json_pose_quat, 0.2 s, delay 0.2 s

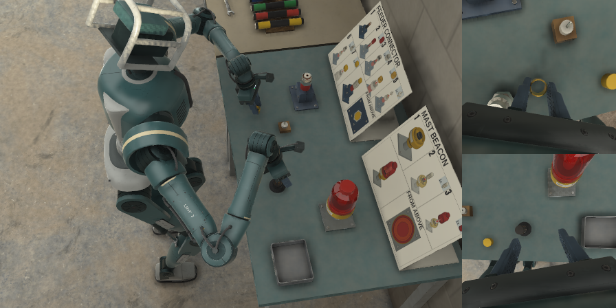R 409 -256 205, 35 7 -94, 22 -98 1, 67. L 396 119 49, 28 -14 -95, -41 -91 1, 29. Base. Camera 156 -1032 1564, 7 54 -84, 99 -13 -1
{"right": {"position": [0.409, -0.256, 0.205], "rotation": [0.015, -0.978, -0.110, -0.179], "gripper": 0.067}, "left": {"position": [0.396, 0.119, 0.049], "rotation": [0.040, 0.965, -0.208, 0.155], "gripper": 0.029}, "base": [0.000, 0.000, 0.000]}

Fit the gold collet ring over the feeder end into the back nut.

{"left": {"position": [0.446, 0.139, 0.121], "rotation": [0.034, 0.971, -0.181, 0.152], "gripper": 0.018}}
